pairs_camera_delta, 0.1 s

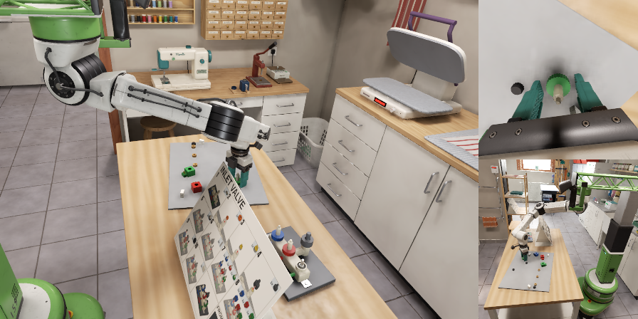R -7 80 1277, -7 85 53, 72 41 -56, 54. Base. Camera 769, 7 -84 -53

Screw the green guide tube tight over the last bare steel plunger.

position x=+0 y=+0 z=+0 rotation rx=+0.0 ry=+0.0 rz=+0.0 grip=-40 | base forward=+0 left=+0 turn_left=+0.0
